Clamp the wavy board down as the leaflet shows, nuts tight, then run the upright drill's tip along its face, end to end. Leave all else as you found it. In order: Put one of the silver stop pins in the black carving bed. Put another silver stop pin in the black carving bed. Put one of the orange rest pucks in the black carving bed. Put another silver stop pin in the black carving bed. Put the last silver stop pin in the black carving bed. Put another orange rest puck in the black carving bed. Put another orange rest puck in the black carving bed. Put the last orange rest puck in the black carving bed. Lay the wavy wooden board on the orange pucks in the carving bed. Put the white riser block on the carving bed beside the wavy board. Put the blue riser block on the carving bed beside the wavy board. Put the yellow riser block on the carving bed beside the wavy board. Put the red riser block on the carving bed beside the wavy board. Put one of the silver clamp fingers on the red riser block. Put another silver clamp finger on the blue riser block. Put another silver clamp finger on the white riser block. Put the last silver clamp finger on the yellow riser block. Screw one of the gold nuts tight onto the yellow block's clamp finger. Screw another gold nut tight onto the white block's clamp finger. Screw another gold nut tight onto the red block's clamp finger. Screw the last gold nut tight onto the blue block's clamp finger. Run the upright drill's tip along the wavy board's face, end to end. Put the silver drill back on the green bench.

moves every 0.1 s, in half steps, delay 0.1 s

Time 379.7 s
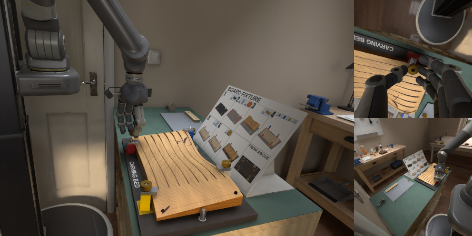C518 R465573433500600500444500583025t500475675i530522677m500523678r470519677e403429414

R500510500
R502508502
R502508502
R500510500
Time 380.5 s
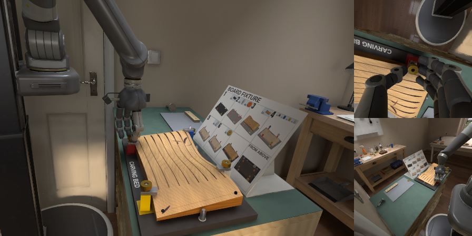C518 R464578432500600500445500583025t500475675i530522677m500523678r470519677e406431412

hold
hold
hold
R500500500500546500500t500504499i500498500m500494498r500498500e517484531
R500500500500592500500t500508497i500496499m500492497r500496499
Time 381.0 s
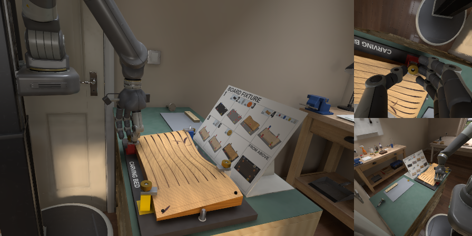C518 R464578432500600500444500583024t500475675i530522677m500523678r470519677e406431412

R500500502498608500500t500509497
R500500500500610500500t500509497i500497499m500492498r500497499
R498500500500610500500
R498500502500610500500
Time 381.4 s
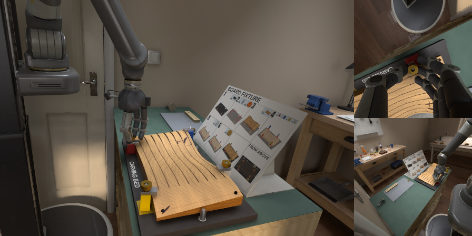C518 R464578432500600500528500596022t500476675i530518676m500522678r470516676e411427422

R498500502500610500500r500499500
R498500502500608500500e510492529
R499500504500608500500t500509498i500499500
R500500502500608500500
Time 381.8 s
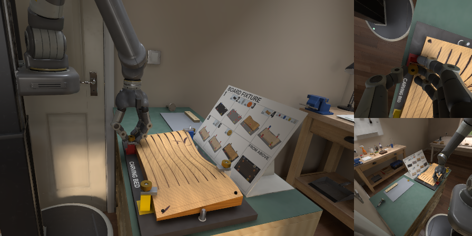C518 R464578432500600500590500544022t500476675i530518676m500522678r470515676e413424429

R501500504500608500500
R501500504500610500500m500491497r500499500
R501500504500610500500t500509497
R503500504500608500500
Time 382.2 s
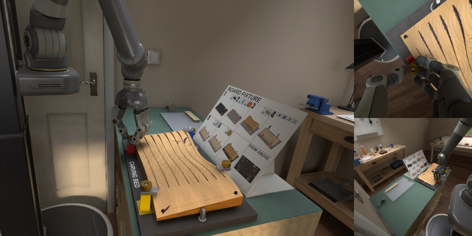C518 R464578432500600500592500462022t500477675i530517676m500522678r470514676e416423437

R503500504500608500500t500508497
R503500504500608500500t500507498m500491498r500501501e511498524
R502500502500608500500m500492498
R502500502500610500500m500491497
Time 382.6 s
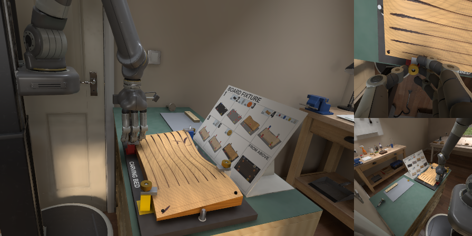C518 R464578432500600500534500406022t500477675i530517676m500523678r470514677e419422443

R502502502500610498500
R502502502500608500500t500506498
R502500500500608500500i500501501m500492498
R502502500500610500500t500505499
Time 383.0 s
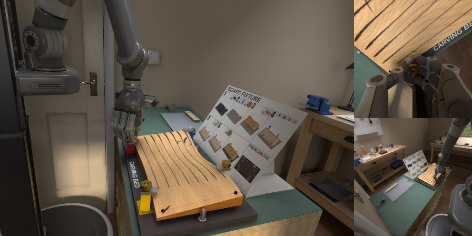C518 R464578433500600500453500412022t500477675i530517676m500523678r470515677e422422450

R502500500500608500500m500491498e512504530
R502500500500600500500t500503499m500493498
R502502500500562500500t500501500m500497500
R500500500500522500500t500499500m500501500r500501500
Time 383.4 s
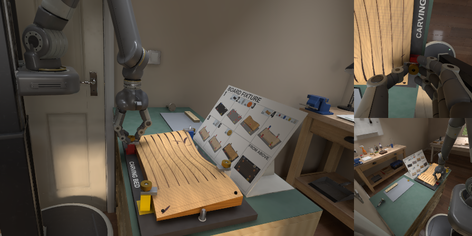C518 R464578433500600500405500469023t500477676i530518677m500523679r470515677e424422457

R500500500t500498500i500502500m500502500r500503500
Rt500496499i500504499m500503499r500504500
Rt500495500i500505500m500504500r500505500
Ri500506501m500503500r500509501
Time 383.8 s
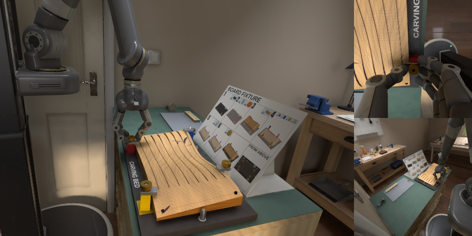C518 R464578433500600500404500473028t500475675i530520677m500526678r470518677e425422458

Rm500501500
Ri500504501
Rr500503500
R500500500500492500500
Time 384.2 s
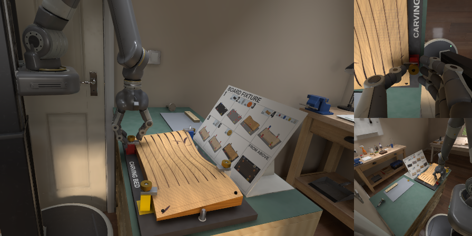C518 R464578433500600500404500473033t500472676i530526678m500528678r470525678e425422458

R500500500500450500500
R500500500500406500500
R500500498500388500500e484498462
R500500500500386500500
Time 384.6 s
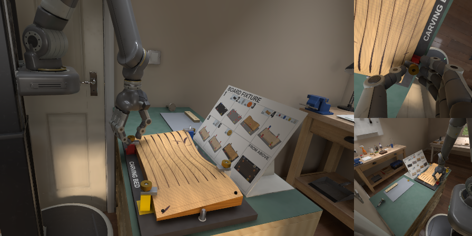C518 R464578433500600500420500440033t500471676i530526678m500528678r470527678e424422455

R500498500500386500500
R500498500500386500500
R500500500500386500500e486500462
R500500500500386500500
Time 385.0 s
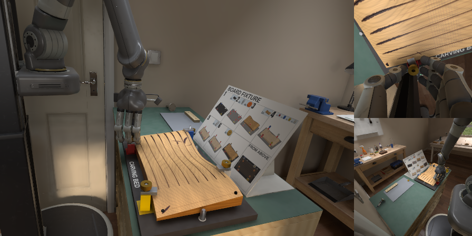C518 R464578433500600500507500400033t500471676i530526678m500528678r470527678e421422448

R500500498502386500500
R500500500502386500500
R500500500500386500500
R498500500500386500500
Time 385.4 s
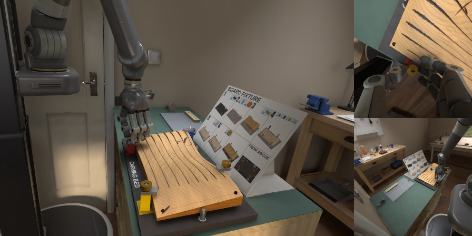C518 R464578432500600500582500442033t500471676i530526678m500528678r470527678e418422440

R498500500500386500500e486506460
R500500500500384500500
R502500498500386500500
R500502500500386500500
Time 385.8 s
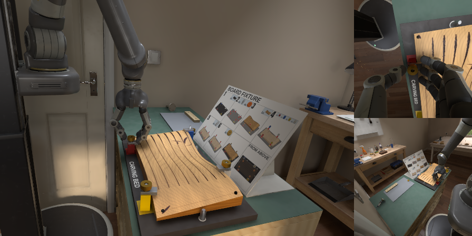C518 R464578432500600500596500527033t500471676i530526678m500528678r470527678e415423433

R500500502500386500500
R500500500500386500500
R500500500500388500500e485516458
R500500500500390500500
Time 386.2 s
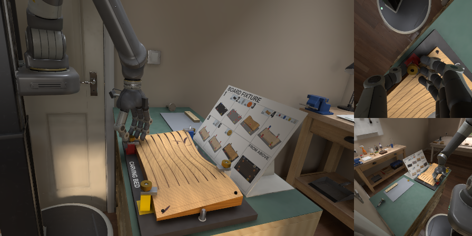C518 R464578433500600500541500591033t500471676i530526678m500528678r470527678e412425425

R500502500500390500500
R498502500500392500500t500502500i500498500m500497499r500498500
R498500500500394500500t500505500i500496500m500494499r500496500
R500500500500394500500i500496500r500496500
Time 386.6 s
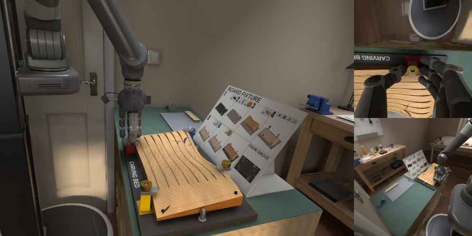C518 R464579433500600500469500595032t500472676i530526678m500527678r470527678e409429417

R500502502500422500500t500504500i500496500m500496500r500496500e491516475
R500500502500468500500t500501499i500501500m500501500r500501500
R498500500500522500500t500505498i500499499m500499499r500499499e509488523
R500500502500572500500t500509497i500497499m500496499r500497499
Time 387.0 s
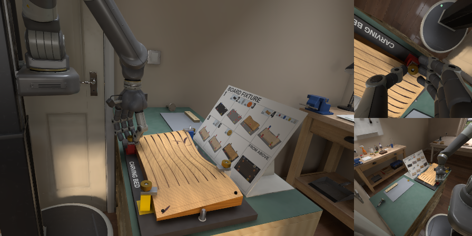C518 R464579433500600500424500565025t500475676i530522678m500523678r470522678e407431412

R500500502498598500500t500510497i500496499m500496499r500496499
R498500500500608500500t500511497i500496499m500495499r500496499
R496498501500612500500m500495499
R496498503500612500500i500497500m500494499r500497500
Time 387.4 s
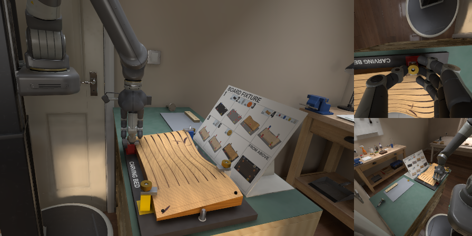C518 R465579432500600500490500599023t500477675i530519677m500523678r470519677e410427421

R497500505500612500500i500498500r500498500
R497500505500614502500
R499500506502614502500
R499500506500616500500t500508497i500501500m500495498r500501500
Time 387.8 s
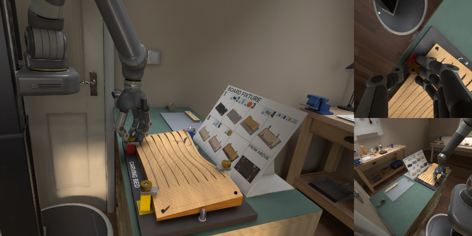C518 R464579432500600500569500573022t500477676i530517677m500522678r470517676e414425429

R501500506500616500500e513492532
R501500506500616500500t500507497
R503500504500616500500t500508497m500496499
R503498505500616500500t500509497m500495499
